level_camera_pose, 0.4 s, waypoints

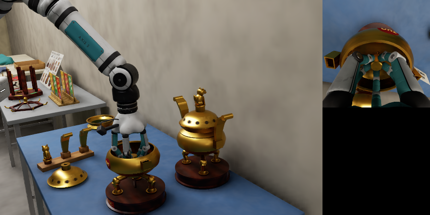R -113 444 995, 2 100 0, 19 -1 98, 24, tips 0 -20 146, 19 -6 146, 12 17 146, -12 17 146, -19 -6 146. Base. Camera 587, -2 28 96, 100 6 0
R472611499502600500519499598024t500500500i500500500m500500500r500500500l500500500 B500500500

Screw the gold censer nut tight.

R472611499502600500586498551010t500513494i481506490m489485491r510485490l518504491
